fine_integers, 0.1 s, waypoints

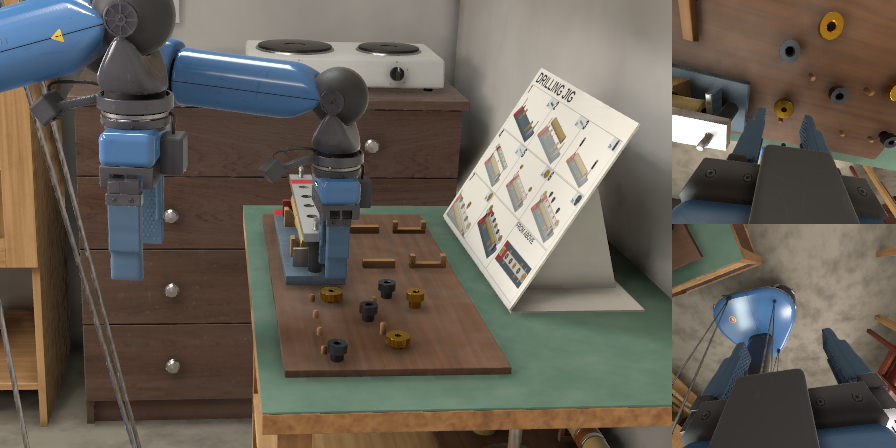R 244 -233 948, 0 0 -100, 0 -100 0, 94. L 427 140 807, 0 0 -100, 19 -98 0, 46. Base. Camera 445 -1202 1295, -1 95 -31, 100 2 4
24401,-23322,94793,31413,-1,-2,9400,42693,13969,80687,-31268,-2947,0,4561,0,0,0

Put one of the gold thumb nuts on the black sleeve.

24394,-23334,94842,31415,0,-1,9400,42737,13974,80639,-31278,-2927,-8,4561,-12,8,4
